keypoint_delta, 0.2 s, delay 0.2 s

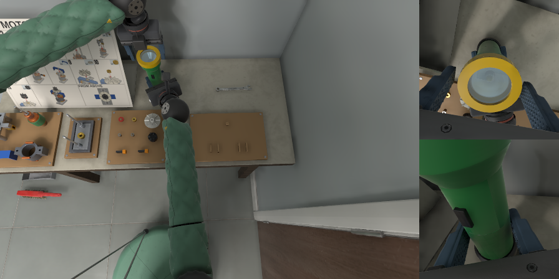R -181 739 483, -43 35 83, 89 0 46, 49. L -181 615 482, 0 100 0, 100 0 8, 84. Camera 789, 2 95 31, 100 -2 0

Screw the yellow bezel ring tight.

R500500500512499506489499494 L501501499481499526518500476
